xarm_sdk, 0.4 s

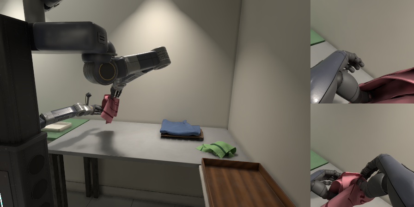R 586 -40 1050, 29 40 -87, 88 24 40, 0, tips 14 45 121, 18 60 125, 5 59 126, -13 53 121, -28 55 110. L 623 21 943, 62 -72 -32, -76 -65 0, 64, tips 15 -8 124, 21 -87 125, 4 -87 125, -13 -86 121, -28 -89 109. Base. Camera -549 -515 1259, 97 14 -21, 15 -99 2
right.set_servo_cartesian([586.2, -39.9, 1050.1, 155.0, -16.6, 112.5])
right.set_gripper_position(0)
right.move_thumb(14.3, 45.3, 121.1)
right.move_index(17.6, 60.2, 125.3)
right.move_middle(4.6, 59.1, 125.6)
right.move_ring(-12.9, 53.1, 121.3)
right.move_little(-28.0, 54.6, 109.6)
left.set_servo_cartesian([622.7, 21.0, 943.1, -179.3, -71.6, -50.1])
left.set_gripper_position(568)
left.move_thumb(15.0, -7.9, 124.3)
left.move_index(21.1, -86.7, 125.4)
left.move_middle(4.1, -87.4, 125.2)
left.move_ring(-12.8, -86.4, 121.4)
left.move_little(-27.9, -88.7, 109.2)
base.move(0.0, 0.0, 0.0)

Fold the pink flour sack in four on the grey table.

right.set_servo_cartesian([586.1, -39.9, 1050.2, 155.0, -16.6, 112.5])
right.move_thumb(19.7, 71.2, 106.8)
right.move_index(19.6, 38.8, 116.3)
right.move_middle(4.9, 47.3, 120.1)
right.move_ring(-12.8, 52.7, 121.1)
right.move_little(-27.9, 54.5, 109.6)
left.set_servo_cartesian([618.2, 18.0, 940.3, -178.8, -72.0, -50.6])
left.set_gripper_position(461)
left.move_thumb(15.2, -13.6, 124.3)
left.move_index(21.1, -80.0, 125.4)
left.move_middle(4.1, -80.4, 125.2)
left.move_ring(-12.7, -80.3, 121.4)
left.move_little(-27.8, -80.9, 109.6)
base.move(0.0, -0.1, 0.0)
